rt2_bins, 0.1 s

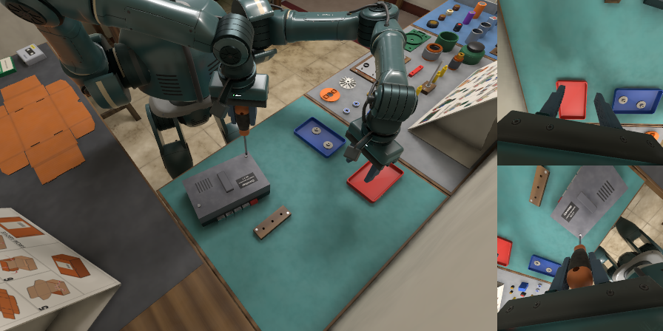R 333 62 215, -11 6 -99, -52 -85 1, 32. L 508 286 111, 0 0 -100, -100 -8 0, 55. Base. Camera 756 -77 676, -53 18 -83, 39 92 -5

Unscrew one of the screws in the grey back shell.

0 128 128 128 129 127 153 254 128 128 128 128 128 128 126 128 128 128
